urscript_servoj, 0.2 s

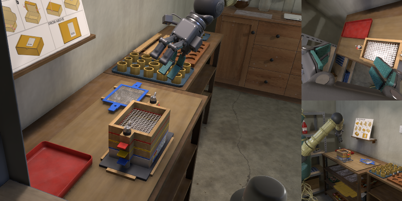R joints 135 11 62 105 -49 -22 69, 642 298 330, 20 69 -70, 18 -73 -66, 112. Torso joints 548. Base. Camera 229 1013 675, 46 -75 -48, -83 -55 6
servoj([2.3612, 0.1921, 1.0908, 1.8329, -0.8528, -0.3878, 1.2041])
rq_move(0)
set_torso([0.548])
set_base([0.000, 0.000, 0.0000])

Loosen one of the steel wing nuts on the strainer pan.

servoj([2.3717, 0.1883, 1.0776, 1.8321, -0.9646, -0.4485, 1.3195])
set_torso([0.547])
